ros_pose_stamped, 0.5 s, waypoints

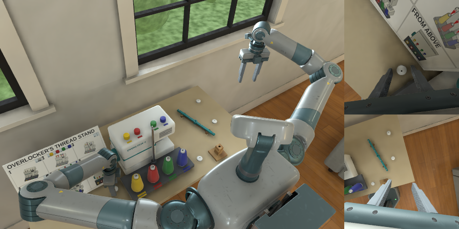R 485 -479 402, 0 0 -100, -42 -91 0, 64. L 512 292 21, 0 0 -100, 87 -50 0, 58. Base. Camera -146 424 1204, 56 -40 -72, -56 -83 3
right_pose: {position: {x: 0.4853, y: -0.4791, z: 0.4023}, orientation: {x: 0.977, y: -0.214, z: 0.001, w: 0.001}}
right_gripper: {position: 0.0642}
left_pose: {position: {x: 0.5118, y: 0.2925, z: 0.0205}, orientation: {x: -0.865, y: -0.502, z: 0.000, w: 0.001}}
left_gripper: {position: 0.0576}
base: {forward: 0.0000, left: 0.0000, turn_left: 0.000}

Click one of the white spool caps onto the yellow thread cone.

right_pose: {position: {x: 0.4850, y: -0.4792, z: 0.4025}, orientation: {x: 0.977, y: -0.214, z: 0.001, w: 0.001}}
left_pose: {position: {x: 0.5109, y: 0.2928, z: 0.0136}, orientation: {x: -0.865, y: -0.502, z: -0.001, w: 0.001}}
left_gripper: {position: 0.0176}
